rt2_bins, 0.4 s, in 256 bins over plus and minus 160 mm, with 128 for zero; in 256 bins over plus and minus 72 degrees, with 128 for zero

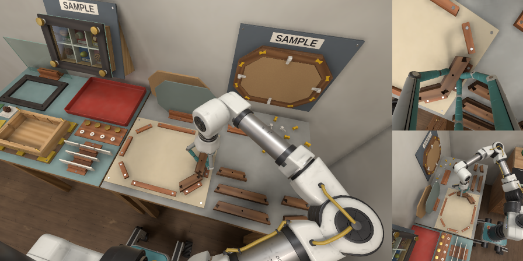R 496 -199 886, 0 0 -100, -1 -100 0, 20, tips 0 -28 199, 7 8 196, -6 9 196. Base. Camera 186 -238 1583, 53 13 -84, 25 -97 1

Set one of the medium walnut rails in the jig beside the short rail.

0 127 127 124 128 128 128 247 128 128 128 128 128 128 128 128 128 128 128 128
